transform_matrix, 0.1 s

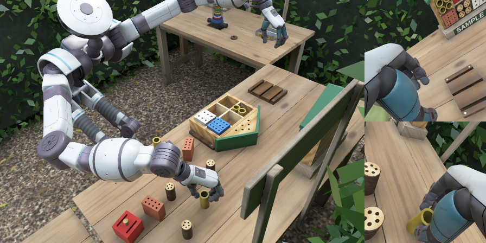R 976 -391 69, 0 0 -100, 89 46 0, 30, tips 21 30 153, 30 81 155, 6 80 155. L 941 471 244, 0 0 -100, -95 30 0, 51, tips 21 -23 153, 30 -94 155, 6 -93 154. Camera 1230 -882 940, -40 62 -68, 87 49 -7
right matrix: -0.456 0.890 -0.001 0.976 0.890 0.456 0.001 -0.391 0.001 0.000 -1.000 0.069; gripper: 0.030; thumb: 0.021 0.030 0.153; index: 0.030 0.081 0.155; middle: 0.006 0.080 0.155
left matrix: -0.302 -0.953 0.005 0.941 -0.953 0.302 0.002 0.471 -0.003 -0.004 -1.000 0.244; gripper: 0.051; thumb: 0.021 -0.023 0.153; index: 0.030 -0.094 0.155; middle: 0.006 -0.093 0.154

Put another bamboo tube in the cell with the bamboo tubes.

right matrix: -0.456 0.890 -0.001 0.976 0.890 0.456 0.001 -0.391 0.001 0.000 -1.000 0.070; gripper: 0.014; thumb: 0.021 0.034 0.152; index: 0.030 0.078 0.154; middle: 0.006 0.079 0.154
left matrix: -0.302 -0.953 0.005 0.940 -0.953 0.302 0.002 0.471 -0.003 -0.004 -1.000 0.244; thumb: 0.021 -0.022 0.153; middle: 0.006 -0.094 0.154
